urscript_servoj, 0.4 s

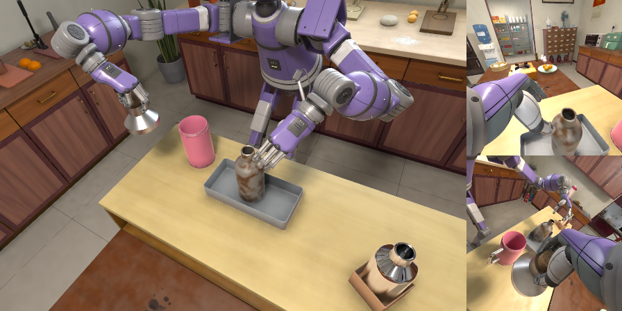R joints 134 25 -86 37 127 -102 -78, 604 -172 300, 0 0 -100, -17 99 0, 44, tips 15 17 125, 24 76 125, 6 75 125, -10 43 55. L joints 77 58 -22 109 75 -71 42, 558 223 247, 8 -52 -85, -99 1 -10, 58, tips 15 -10 125, 21 -84 126, 4 -84 126, -12 -84 122. Torso joints 380. Base. Camera 1003 462 786, -54 -41 -73, -52 85 -10
servoj([2.3420, 0.4409, -1.5015, 0.6375, 2.2240, -1.7781, -1.3686]) # right
rq_move(139) # right
set_thumb([0.015, 0.017, 0.125]) # right
set_index([0.024, 0.076, 0.125]) # right
set_middle([0.006, 0.075, 0.125]) # right
set_ring([-0.010, 0.043, 0.055]) # right
servoj([1.3396, 1.0129, -0.3855, 1.9053, 1.3161, -1.2471, 0.7381]) # left
rq_move(100) # left
set_thumb([0.015, -0.010, 0.125]) # left
set_index([0.021, -0.084, 0.126]) # left
set_middle([0.004, -0.084, 0.126]) # left
set_ring([-0.012, -0.084, 0.122]) # left
set_torso([0.380])
set_base([0.000, 0.000, 0.0000])

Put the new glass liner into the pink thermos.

servoj([2.3429, 0.4402, -1.5015, 0.6368, 2.2240, -1.7788, -1.3682]) # right
rq_move(178) # right
set_thumb([0.017, 0.037, 0.121]) # right
set_index([0.023, 0.064, 0.123]) # right
set_middle([0.006, 0.067, 0.123]) # right
set_ring([-0.010, 0.043, 0.056]) # right
servoj([1.2890, 1.1250, -0.3204, 1.7852, 1.2477, -1.2183, 0.7853]) # left
rq_move(97) # left
set_thumb([0.015, -0.009, 0.124]) # left
set_index([0.021, -0.084, 0.125]) # left
set_middle([0.004, -0.085, 0.126]) # left
set_ring([-0.012, -0.085, 0.122]) # left
set_base([0.000, 0.000, -0.0001])
